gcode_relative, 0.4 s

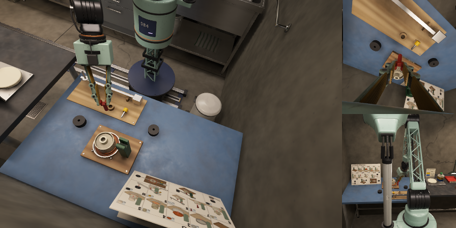R 782 64 168, 45 20 -87, -42 91 -1, 27. Camera 1091 401 830, -48 -4 -88, -33 94 13

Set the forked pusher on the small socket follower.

G91 G1 X24.1 Y10.1 Z14.7 A0.2 B0.1 C11.7 S18.9
